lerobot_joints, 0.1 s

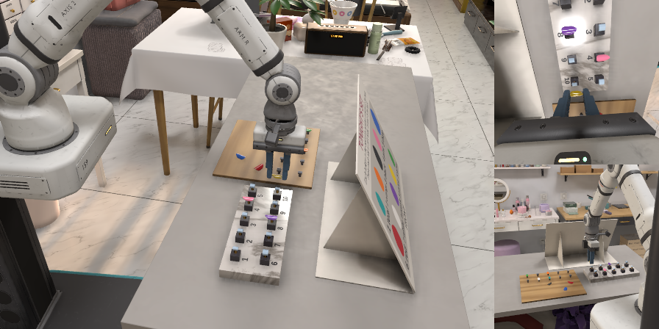R joints 1 42 101 1 37 -86, 611 -4 91, 0 1 -100, -100 9 0, 24. Torso joints 543. Base. Camera 606 -848 699, -6 82 -57, 100 9 1
{"j1.pos": 0.6, "j2.pos": 42.0, "j3.pos": 100.6, "j4.pos": 0.8, "j5.pos": 37.5, "j6.pos": -85.9, "grip.pos": 22, "t1.pos": 542.6, "forward.pos": 0.0, "left.pos": 0.0, "turn_left.pos": 0.0}

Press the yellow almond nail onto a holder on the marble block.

{"j1.pos": 5.2, "j2.pos": 42.2, "j3.pos": 100.9, "j4.pos": -0.2, "j5.pos": 36.6, "j6.pos": -90.3, "grip.pos": 14, "t1.pos": 542.6, "forward.pos": -0.2, "left.pos": 0.0, "turn_left.pos": 0.0}
